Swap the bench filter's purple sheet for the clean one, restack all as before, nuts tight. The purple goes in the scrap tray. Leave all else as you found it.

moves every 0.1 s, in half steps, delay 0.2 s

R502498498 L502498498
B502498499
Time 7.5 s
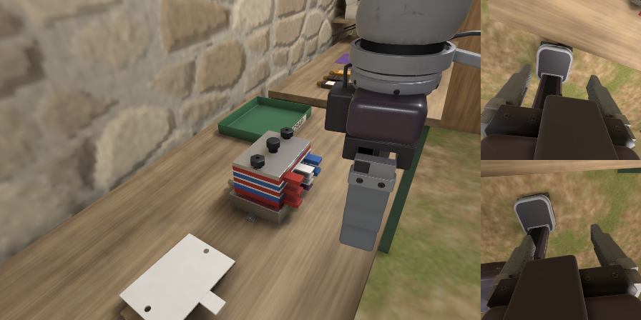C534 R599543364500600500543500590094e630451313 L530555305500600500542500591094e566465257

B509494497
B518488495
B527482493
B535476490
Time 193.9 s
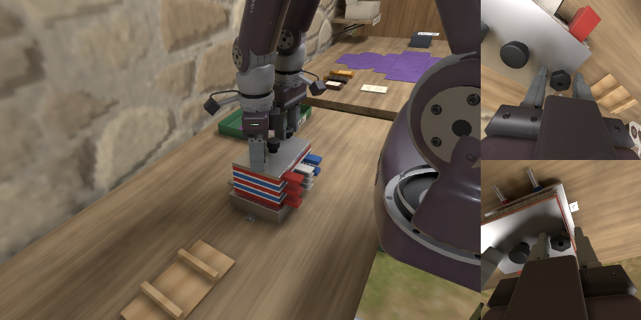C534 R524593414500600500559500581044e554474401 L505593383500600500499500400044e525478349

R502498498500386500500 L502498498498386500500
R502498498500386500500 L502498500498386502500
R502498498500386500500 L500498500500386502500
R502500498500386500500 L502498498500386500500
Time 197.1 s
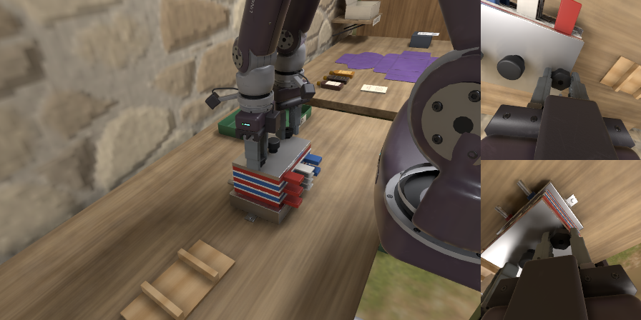C534 R524593413500600499587500549031e554474401 L504593383499600501458500409031e525478349

hold
hold
hold
R502498500500500500500 L502498500500500500500
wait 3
R502498500500492500513 L502498500500492500513
R500498502502452502500 L504498498498452498500
R500498504502410502500 L506498497498410498500
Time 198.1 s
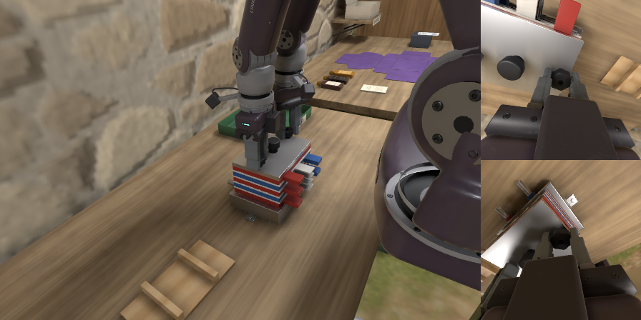C534 R524593413500600499587500549031e554474401 L504593383499600501457500410031e525478349

R500500502500390500500 L504498496500390500500
R500500500500386500500 L502498498500386500500
R502498498500386500500 L502498498500386500500
R502498498500386500500 L502500498500384500500
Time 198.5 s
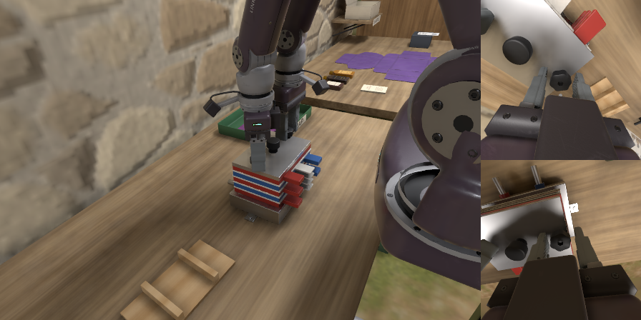C534 R524593414500600500550500587044e554474401 L505593383500600500510500400044e525478349

R502498498500386500500 L502500498500386500500
R502498498500386500500 L502498498498386500500
R502498498498386500500 L502498500498386500500
R502498498498386500500 L502498500500386502500
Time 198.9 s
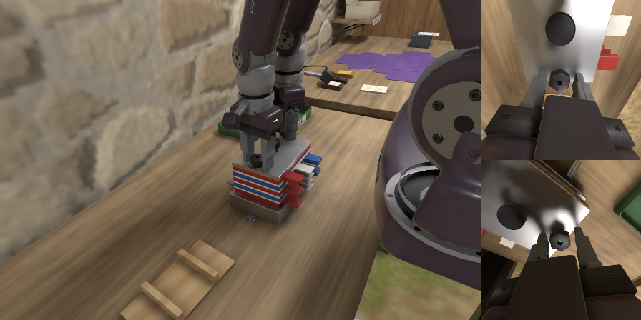C534 R524593414500600500469500595044e554474401 L505593382500600500581500441044e524478349

R500498500500386500500 L500498498500386502500
R500498500500386500500 L502498498500386500500
R502498498500386500500 L502498498500386500500
R502498498500386502500 L502498498500386500500
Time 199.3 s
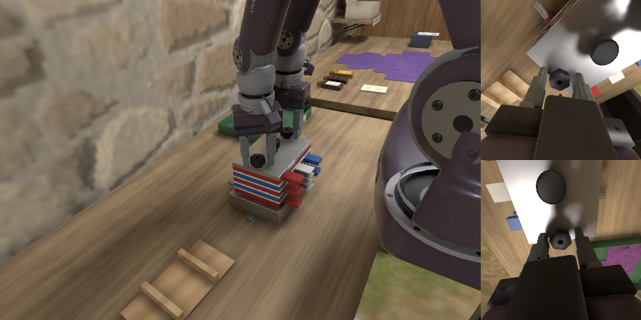C534 R524593414500600500409500541044e554474401 L505593383500600500598500520044e525478349

R502498498498386502500 L500498498500386500500
R502500498498402500460 L500498500500402500460
R502500500500480500460 L502500500500480500460
R502498500502562500467 L502500498500562500464
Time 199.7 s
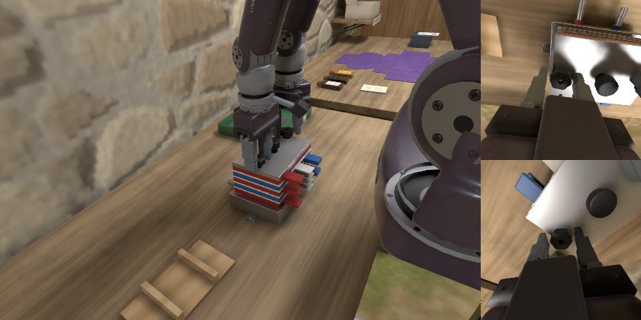C534 R524593413500600500409500459044e554474401 L505593382500600500550500586044e524478349

R502498500502606500500 L502500498500606500500
R502498500502614500500 L502500498500614500500
R502498500502614498500 L502500498500616500500
R500498500502614498500 L502500498500616500500
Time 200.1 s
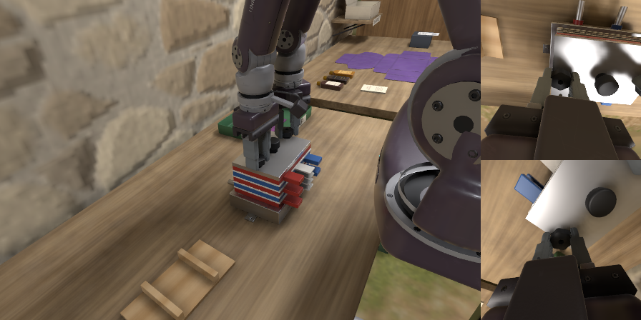C534 R524593413500600500402500481032e554474401 L505593382500600500569500573031e524478349

R500498500502614498500 L504500498500614498500
R500498500502614498500 L504500500500612498500
R500498500500614500500 L504500500500614498500
R498500500500614500500 L504500500500614498500
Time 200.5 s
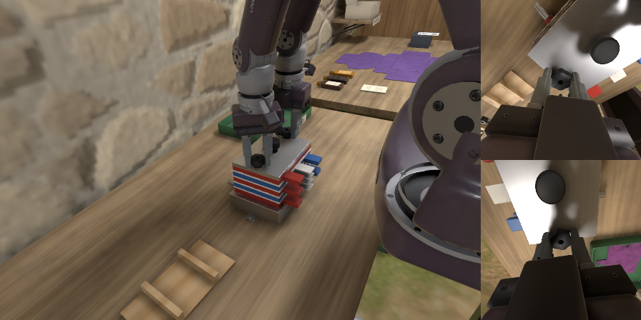C534 R524593413500600500420500560032e554474401 L505593382500600500600500497031e524478349

R498500500500614500500 L504500498500614498500
R498500500500614500500 L504500498500614498500
R498500500502614500500 L506500497500614498500
R498500502502614500500 L506500497500614498500
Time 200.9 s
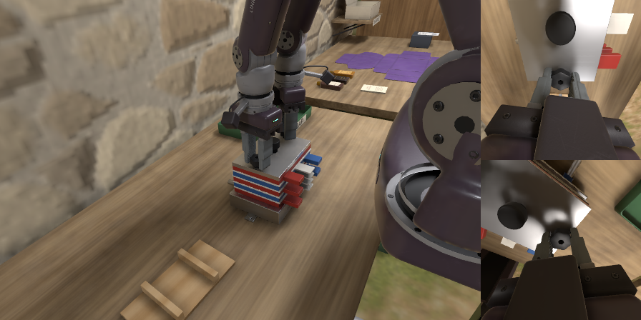C534 R524593413500600500491500600032e554474401 L505593382499600500565501424031e524478349

R498500502502614500500 L506500497498614498500
R498500502502600500512 L506500497498600498513
R498498504502522500500 L506500497498522498500
R500500502500438500500 L504498498500438500500
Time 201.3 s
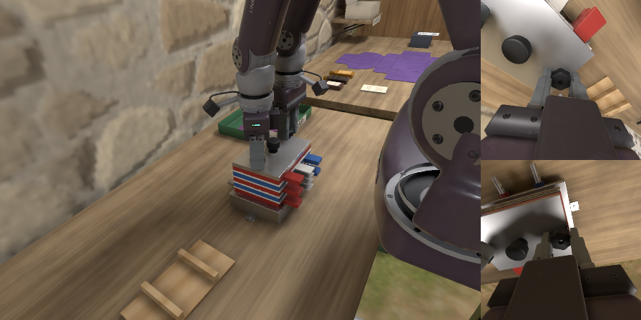C534 R524593413500600499568500573032e554474401 L505593383499600500487500401031e524478349

R502498500500394502500 L500498498500394500500
R502498498500386502500 L500498498500386500500
R502498498500386500500 L502498498500386500500
R502498498500386500500 L502498500500386500500
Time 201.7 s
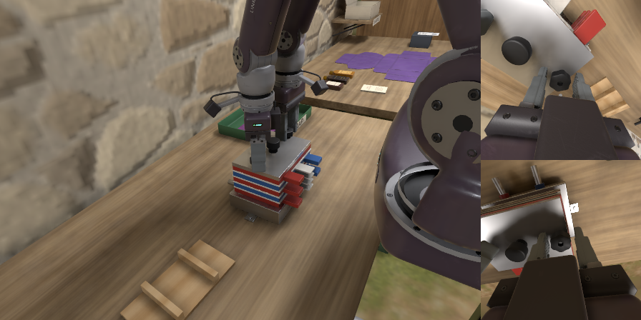C534 R524593414500600500550500587044e554475401 L505593382500600500510500401044e524478349

R502498498500386500500 L502498500500386500500
R502498498500386500500 L502498500500386500500
R502498498500386500500 L502498498498386500500
R502498498500386500500 L500500498498386500500
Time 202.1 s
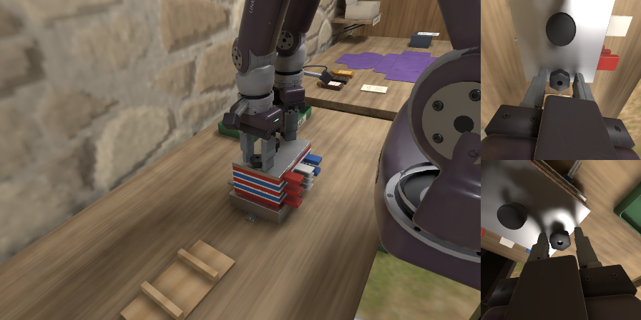C534 R524593414500600500469500595044e554474401 L505593383500600500581500441044e524478349

R502500500500388500500 L500500498500388502500
R500500500498386500500 L502498498500386502500
R502498498498386500500 L502498498500386500500
R502498498500386502500 L502498500500386500500
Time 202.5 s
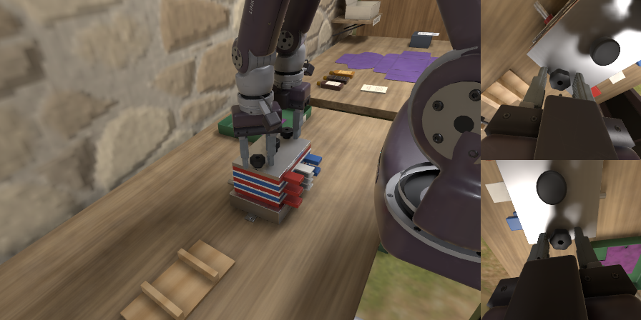C534 R524593414500600500409500541044e554475401 L505593382500600500598500520044e524478349

R502498498500386502500 L502498500500386500500
R502498498500400500460 L502498498500400500460
R500498500500478500460 L502498498500478500460
R500498500500562500460 L500498498500562500469
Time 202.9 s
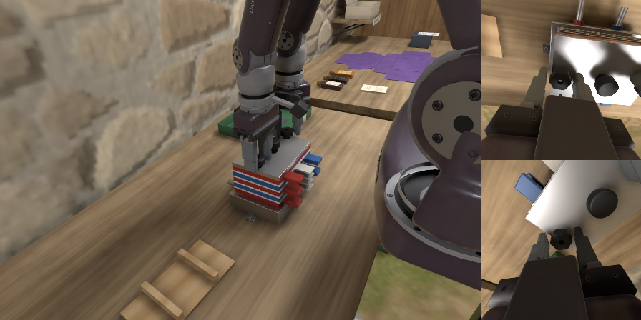C534 R524593413500600500408500460044e554475401 L505593383500600500551500586044e524478349

R502498500500606500490 L500498498500606500500
R502498500500616500490 L502500498500616500500
R502498500502616500490 L502500500500616500500
R500498500502614500500 L502500500500614498500
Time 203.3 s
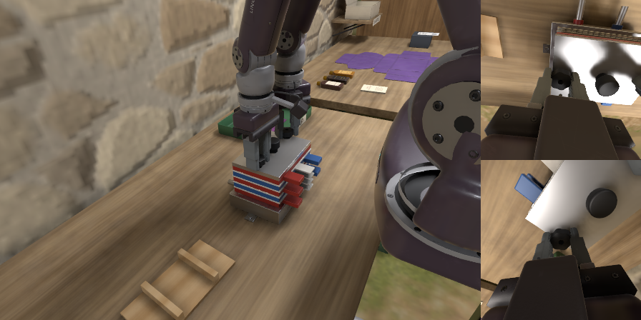C534 R524593413500600500402500480031e554475401 L505593382500600500569500573031e524478349

R500498500502616500500 L502500500500614498500
R500498500500614500500 L504500500500614498500
R500498500500614500500 L504500500500614498500
R500498500500614500500 L504500500500614498500
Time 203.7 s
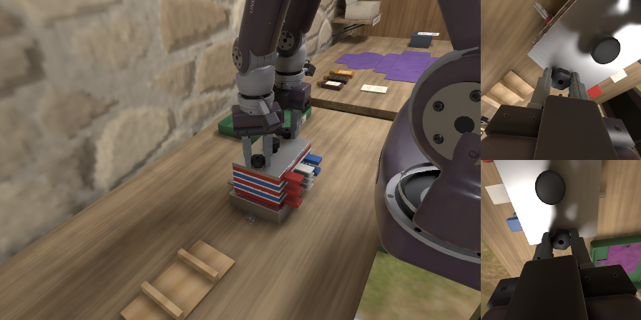C534 R524593413500600500421500561031e554475401 L505593382500600500600500497031e524478349

R498498500500614500500 L506500499500614498500
R498498500500614500500 L506500499500614498500
R498498502502614500500 L506500499500614498500
R498498502502616500500 L506500499498616498500
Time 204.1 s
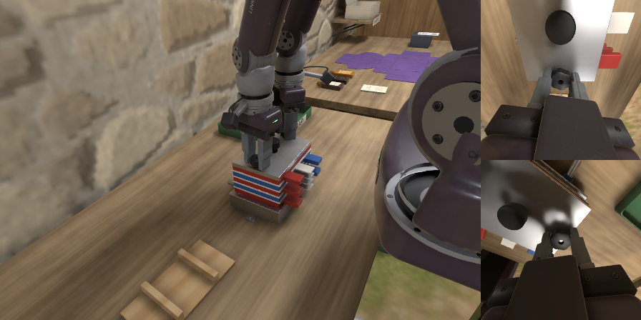C534 R524593413500600500492500600031e555475401 L504593382499600500565501424031e524478349

R498498502502614500500 L506500497498614498500
R498498502502606502500 L508500497498606498500
R498498502502566502500 L508500497498568498500
R500498504502526502500
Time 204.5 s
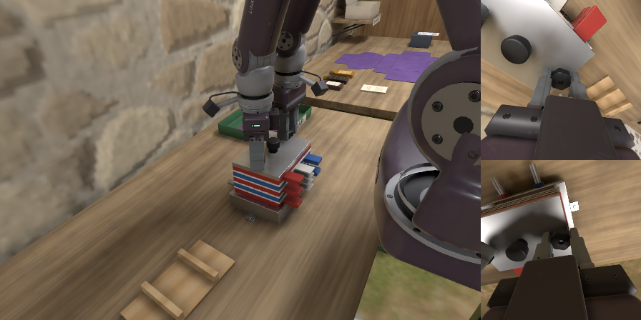C534 R524594413501600500569500573031e554475401 L504593383499600501487501401031e524478349

L506500495498504498500
hold
hold
R502498500500500500500 L502498500500500500500
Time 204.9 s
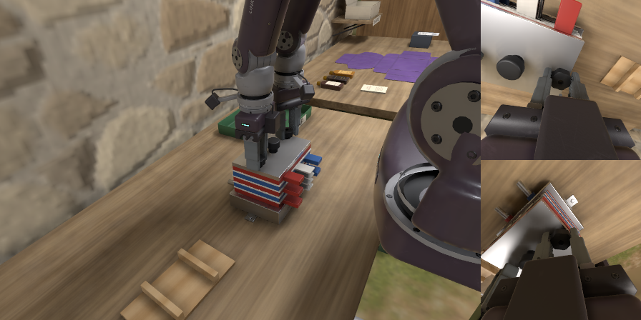C534 R524594413500600499587500549031e554475401 L504593383499600501458501409031e524478349

hold
hold
hold
R502498500500500500500 L502498500500500500500
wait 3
R502498500500490500513 L502498498500492500513
R500498502500450502500 L504498498498452498500
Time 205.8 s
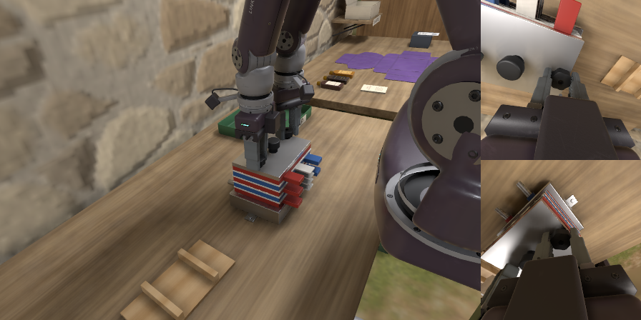C534 R524594413500600499588500548031e554475401 L504593383499600501457501410031e524478349

R500498502500410502500 L506500495498410498500
R500500500500390500500 L506500497498390500500
R500500498500386500500 L504498498500386500500
R502498498500386500500 L502498498500386500500
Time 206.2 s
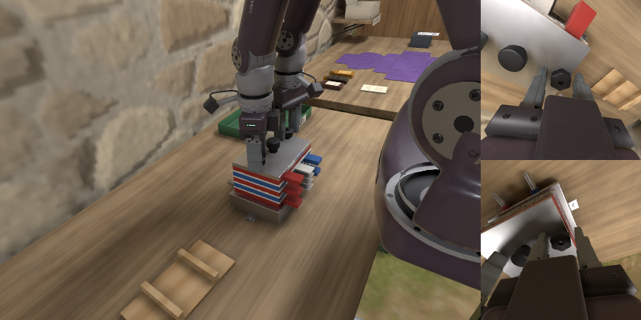C534 R524594414500600500567500575044e555475401 L505593383500600500489500401044e524478349

R502498500500386500500 L502498498500386500500
R502498500500386500500 L502498498498384500500
R502498498500386500500 L502498498498386500500
R502498498498386500500 L500500498500386502500
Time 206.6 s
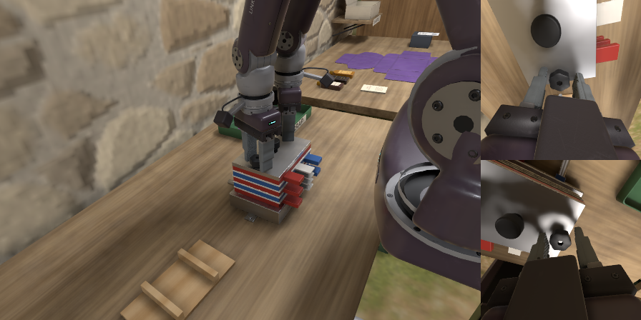C534 R524594414500600500489500599044e554475401 L505593382500600500566500425044e524478349

R502498498498386500500 L500500498500386502500
R500498500500386500500 L502498498500386500500
R500498498500386502500 L502498500500386500500
R502498498500386502500 L502498500500386500500
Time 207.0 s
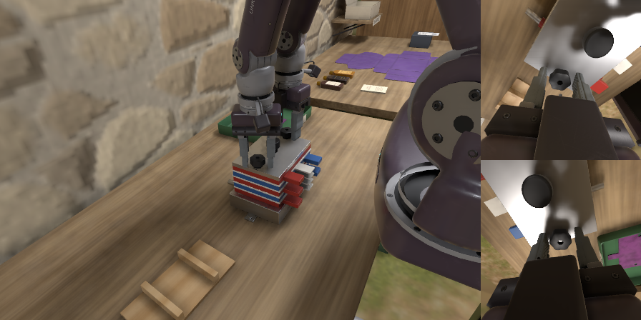C534 R524594413500600499419501559044e554475401 L505593382500600500600500500044e524478349

R502498498500386500500 L502498498500386500500
R502498500500386500500 L502498498500386500500
R502500500498402500460 L502498498500402500460
R502500498500478500460 L502500498500478500460
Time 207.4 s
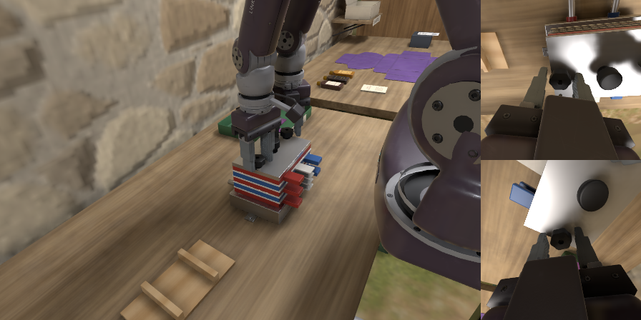C534 R524594413500600500402500479044e554475400 L505593382500600500567500574044e524478349

R502498498500562500467 L500500498500562500464
R502498498500606500500 L502500498500606500500
R502498498502616500500 L502500498500616500500
R502498498502616500500 L502500500500616500500
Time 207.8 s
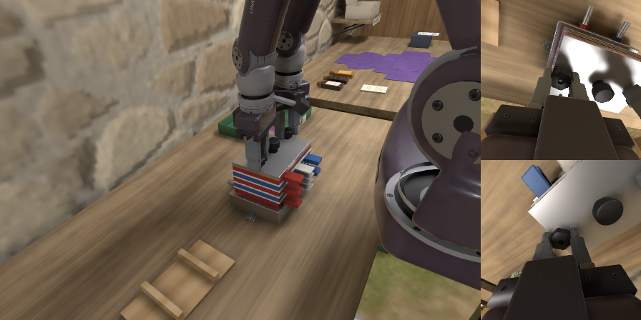C534 R524594414500600500408500461032e554475401 L505593382500600500552500586031e524478349

R500498498500618500500 L502500500500618500500
R500498498500616500500 L502500500500616500500
R500498498500616500500 L504500500500616498500
R498498498500616498500 L504500500500616498500
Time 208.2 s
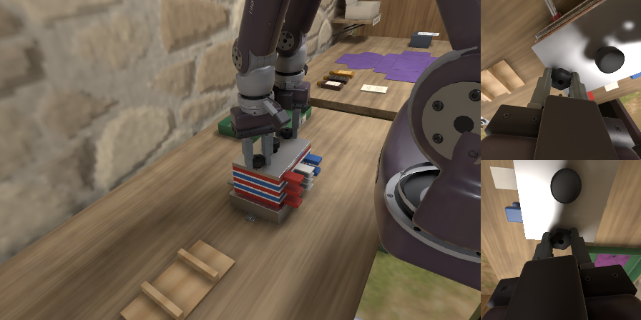C534 R524594414500600500409500542032e555475401 L505593382500600500598500519031e524478349

R498498498500616498500 L504500500500616498500
R498498500500616500500 L504500500500616498500
R498498500500616500500 L506500499500616498500
R496498500502616500500 L506500499500616498500
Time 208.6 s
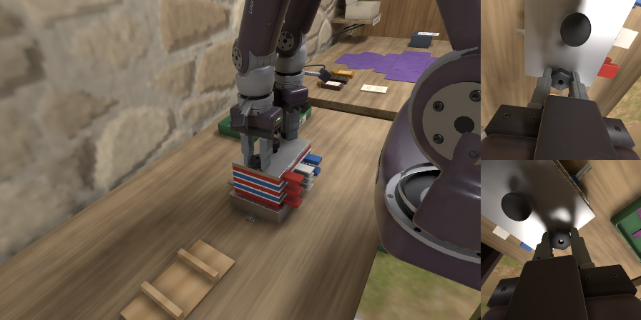C534 R525594413500600500470500595032e554475401 L504593382499600500580500440031e524478349

R496498502502616500500 L506500497500618498500
R496498502502616502500 L506500497500616498500
R498498504502602502512 L506500497498600498513
R498498504502524502500 L506500497498524498500
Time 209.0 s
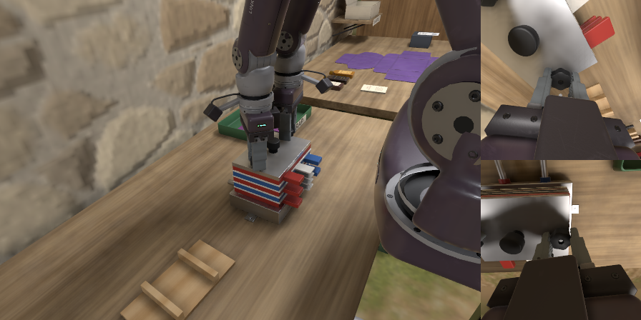C534 R524594413501600499551500586032e554475401 L504593383499600500509501400031e524478349

R500500502502438502500 L506500497500440498500
R502500498500394502500 L504498498500396500500
R502498498500388500500 L502498498500386500500
R502498498500386500500 L500498498500386500500
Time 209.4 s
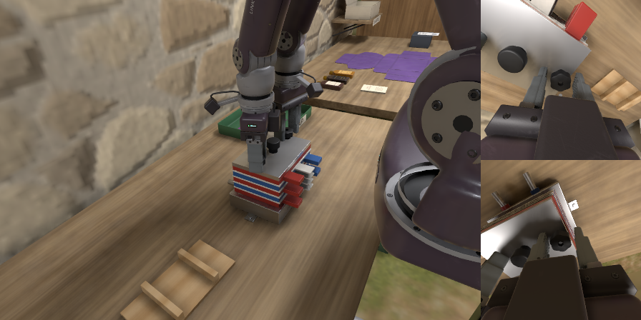C534 R524594414500600500566500575044e554475401 L505594383500600500490500401044e524478350

R502498498500386500500 L500498498500386500500
R502498498500386500500 L502498498500386500500
R502498498500386500500 L502498500500386500500
R502498498500386500500 L502498498498386500500
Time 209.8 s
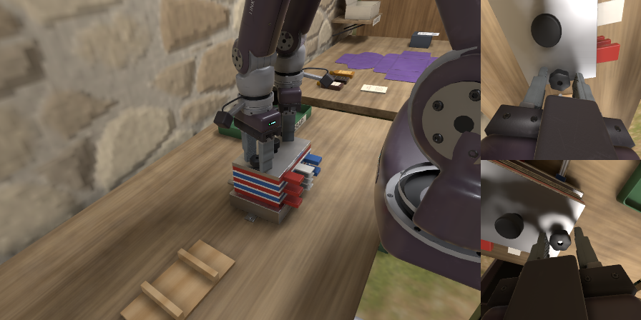C534 R524594414500600500489500599044e554475401 L505593382500600500567500425044e524478349

R502500500500386500500 L502498498498386500500
R500500500498386500500 L502500498500386500500
R500498498498388500500 L502500500500388500500
R502498498500386502500 L502498498500386500500
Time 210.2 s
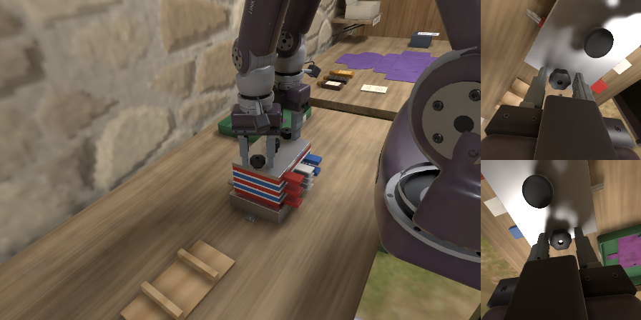C534 R524594413500600500419500558044e554475400 L505593382500600500600500500044e524478350

R502498498500386502500 L502498498500386502500
R502498498500386500500 L502498498500386502500
R502498500500400500460 L500498500500398500460
R502498500500462500460 L500498500500462500460
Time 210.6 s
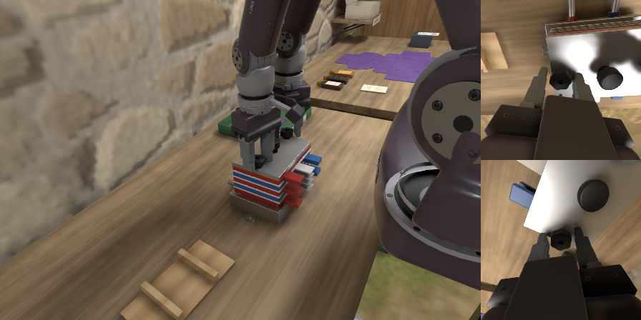C534 R524594413500600500402500479044e554475401 L505593382500600500567500574044e524478349

R502498498500530500468 L502500498500532500467
R502498500500566500500 L502500498500568500500
R502498500500574500500 L502500498500574500500
R502498498500576500500 L502500498500574500500
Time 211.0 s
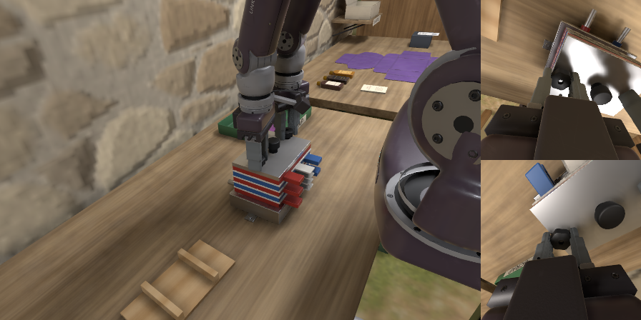C534 R524594413500600500413500451031e554475400 L505593382500600500542500591031e524478350

R502498498500574500500 L502500498500574500500
R502500498500574500500 L502500500500574500500
R500500498500572500500 L502500500500570500500
R500500498500554500500 L502500500500554500500
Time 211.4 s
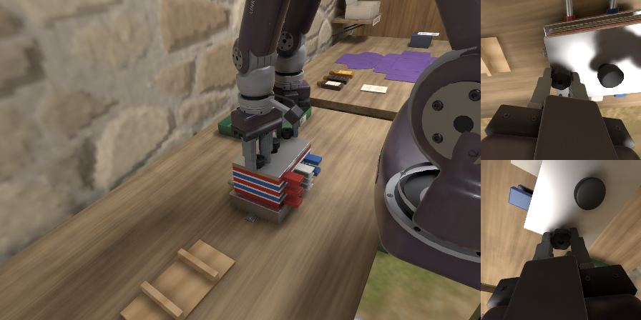C534 R524594413500600500400500502031e555475401 L505593382500600500583500556031e524478349

R500500498500536500500 L502500500500538500500
R500500498500528500500 L504500500500530500500
R500500498500526500500 L504500500500526498500
R500500500500526500500 L504500500500526498500
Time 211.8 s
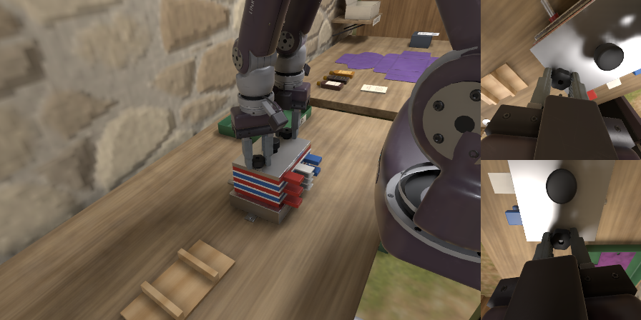C534 R524594413500600500409500540031e555475401 L505593382500600500598500520031e524478350

R502498500500494500500 L502498500500494500500
hold
hold
hold
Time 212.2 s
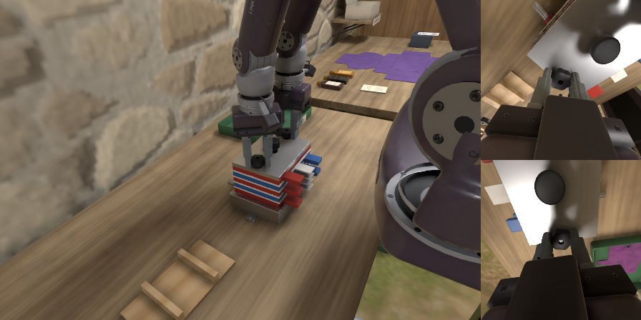C534 R524594413500600500413500550031e555475401 L505593382500600500600500510031e524478350

hold
R502498500500526500500
R502498500500554500500
R502498500500570500500
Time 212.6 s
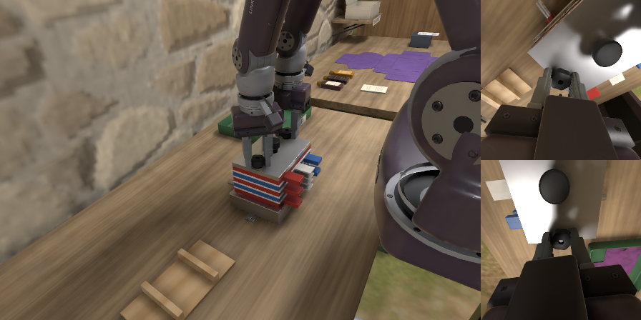C534 R524594413500600500412500548031e555475401 L505593382500600500599500513031e524478350

R502498500502568500500
R500498500502554500500
R500498500500538500500
R502498500500496500500
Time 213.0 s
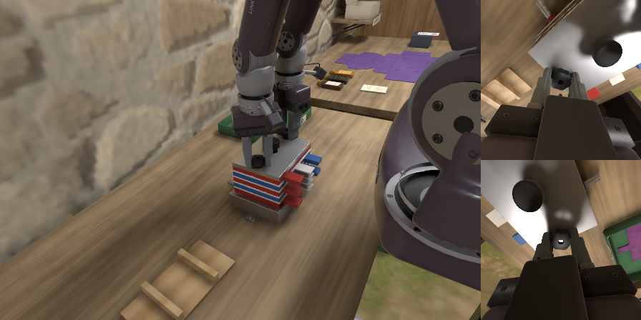C534 R524594413500600500442500582031e555475401 L505593382500600500599500514031e524478350

hold
hold
hold
hold
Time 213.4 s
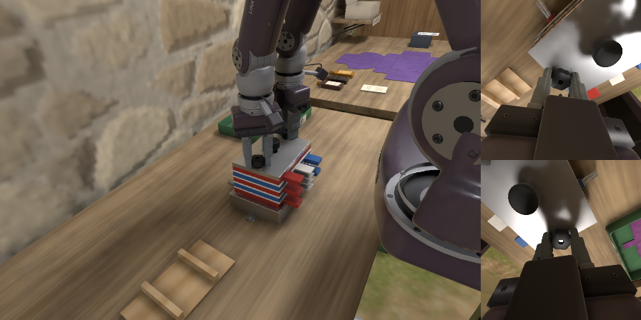C534 R524594413500600500445500584031e555475401 L505593382500600500599500514031e524478350

L502498500500528500500
L502498500500558500500
L502498500500572500500
L502498500500568500500
L502498500500552500500
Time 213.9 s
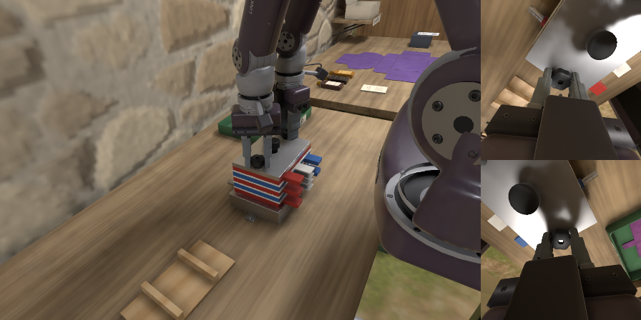C534 R524594413500600500445500583031e555475401 L505593382500600500599500489031e524478350

L502498500500538500500
R502498500500500500500 L502498500500496500500
hold
hold
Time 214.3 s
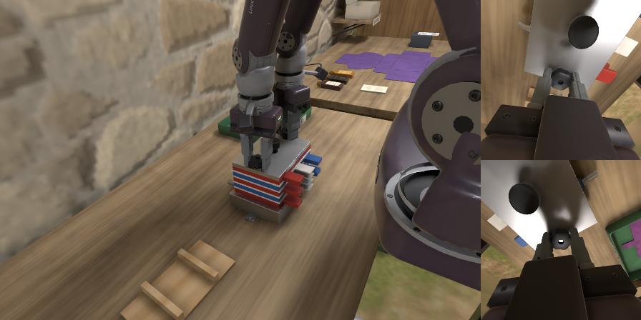C534 R524594413500600500444500583031e555475401 L505593382499600500591500459031e524478350

hold
hold
R502498500500530500500 L502498498500526500500
R502498500500562500500 L502498500500558500500
R502498500500578500500 L502498500500576500500
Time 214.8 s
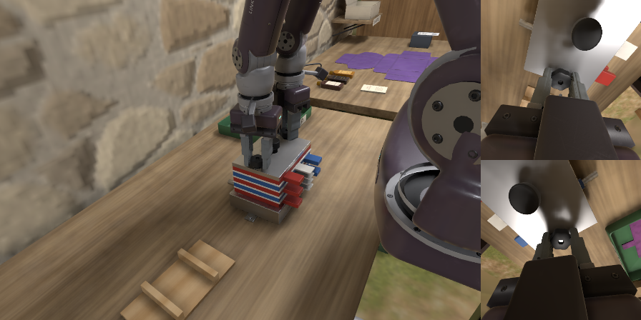C534 R524594413500600500446500584031e555475401 L505593382500600500593500464031e524478350

R502498500502574500500 L502498500500574500500
R502498500502550500500 L502498498500550500500
R500498500500524500516 L502498498500522500516
hold
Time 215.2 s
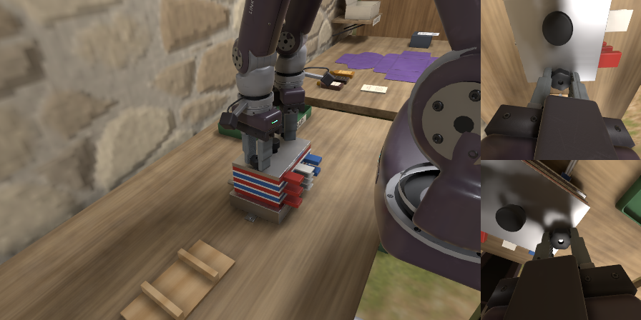C534 R525594413500600500490500600031e555475400 L505593382499600500567500425031e524478350

hold
hold
R502494498 L502494498
R502470498 L502470498
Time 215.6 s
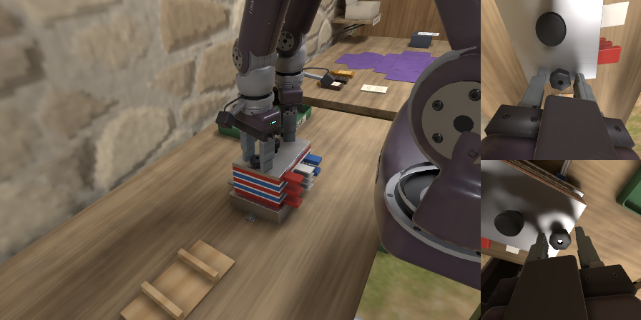C534 R524594414500600500496500600047e555475401 L505593382499600500563500422047e524478350

R504442500500500500540 L502442498500500500540
R514426503500498500540 L503424486500498500540
R529424507500492500540 L505422469500492500540
R552442515500470500511 L507442445500470500514
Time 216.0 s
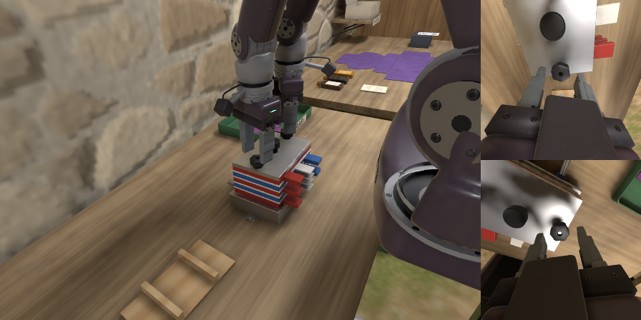C534 R525586414500600500496500600068e558471399 L505585382499600500563500422065e526474347

R572464523500448500500 L507464423500448500500
R587478528500438498500 L507476407500438498500
R589480530500440498500 L509480405498440498500
R574484523500452498500 L508486419498452500500
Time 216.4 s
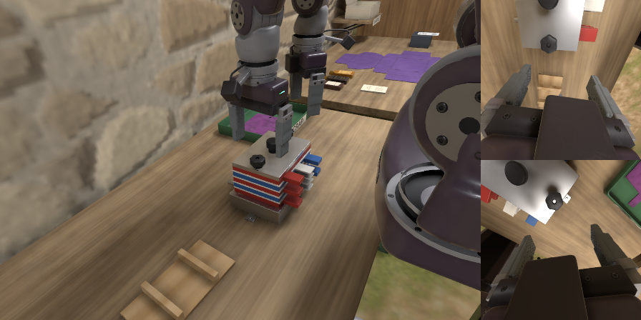C534 R537575418499600500471500596094e571462398 L506575369499600501580501440094e530464335

R556490515500466498500 L507490441498466500500
R531496509500482498500 L503494468498482500500
hold
hold
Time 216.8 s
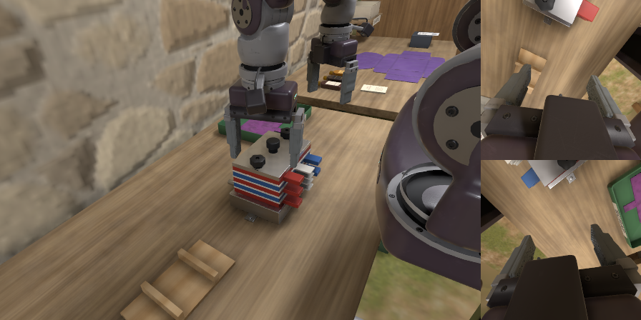C534 R551573422500600499443500582094e581458398 L507572355500600501595501468094e533459324

hold
hold
R502498498
hold
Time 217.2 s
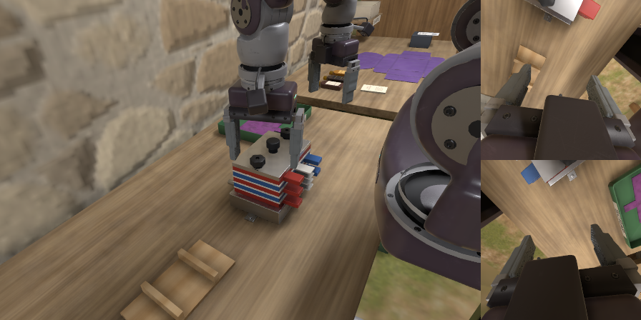C534 R551573422500600499442501582094e581458398 L507572354500600500595500469094e533459323

hold
hold
hold
hold
